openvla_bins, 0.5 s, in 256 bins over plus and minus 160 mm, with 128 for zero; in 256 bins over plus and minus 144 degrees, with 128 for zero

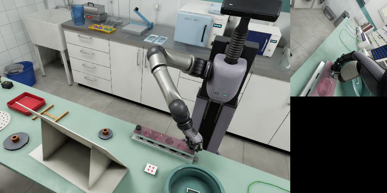R 206 220 864, -7 79 61, 81 40 -43, 19, tips 15 23 104, 20 55 104, 5 54 104, -9 34 53. Base. Camera 765, 5 -79 -61

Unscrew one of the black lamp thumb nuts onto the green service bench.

129 128 128 131 86 96 12 127 128 129 128 126 128 128 127 127 128 128 125 128 128 128
